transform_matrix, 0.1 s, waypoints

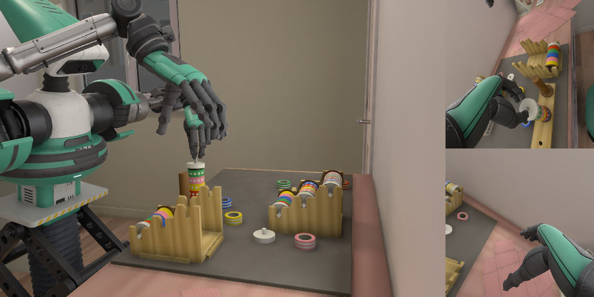R 553 -183 1159, 0 0 -100, 100 0 0, 96, tips 15 -12 123, 21 106 124, 4 106 125, -13 107 122, -28 104 102. L 357 186 1028, -1 0 -100, -70 71 1, 24, tips 15 -27 125, 23 -66 125, 6 -66 125, -10 -40 66, -21 -39 60. Base. Camera 878 -763 1260, -41 89 -20, 91 41 -4
right matrix: 0.000 1.000 -0.001 0.553 1.000 0.000 0.000 -0.183 0.000 -0.001 -1.000 1.159; gripper: 0.096; thumb: 0.015 -0.012 0.123; index: 0.021 0.106 0.124; middle: 0.004 0.106 0.125; ring: -0.013 0.107 0.122; little: -0.028 0.104 0.102
left matrix: -0.712 -0.702 -0.014 0.357 -0.702 0.712 0.000 0.186 0.010 0.010 -1.000 1.028; gripper: 0.024; thumb: 0.015 -0.027 0.125; index: 0.023 -0.066 0.125; middle: 0.006 -0.066 0.125; ring: -0.010 -0.040 0.066; little: -0.021 -0.039 0.060
base: 0.000 0.000 0.000

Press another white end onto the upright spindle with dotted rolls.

right matrix: 0.000 1.000 -0.001 0.553 1.000 0.000 0.000 -0.184 0.000 -0.001 -1.000 1.159
left matrix: -0.893 -0.451 -0.003 0.356 -0.451 0.893 0.004 0.186 0.001 0.005 -1.000 1.022; index: 0.024 -0.066 0.126; middle: 0.007 -0.067 0.125; little: -0.021 -0.040 0.059
